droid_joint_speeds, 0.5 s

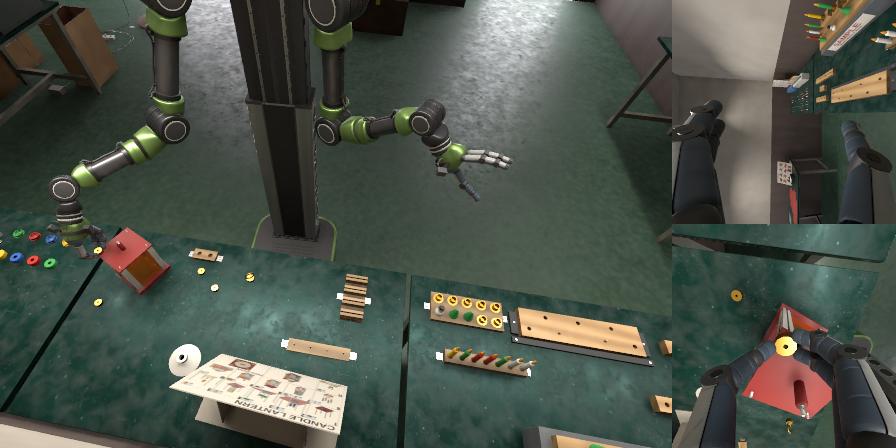R joints 40 13 76 33 -63 123, 507 -506 186, 0 0 -100, -99 -14 0, 17, tips 0 -17 145, 12 17 147, -12 17 146. L joints 60 -5 132 0 -85 0, 339 663 512, 49 86 -14, -8 -12 -99, 126, tips 0 75 145, 12 -74 147, -12 -74 147. Torso joints 833. Base. Camera 1005 312 1176, -58 -4 -81, -11 99 3

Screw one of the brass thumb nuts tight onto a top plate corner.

[0.03, 0.41, -0.59, 0.09, -1.09, -1.70, 0.77, 0.000, -0.018, 0.002, 0.000, 0.011, 0.001, 0.000, 0.010, 0.000, 0.00, 0.00, 0.00, 0.00, 0.00, 0.00, 0.00, 0.000, 0.000, 0.000, 0.000, 0.000, 0.000, 0.000, 0.000, 0.000, 0.000, 0.000, 0.000, 0.000]
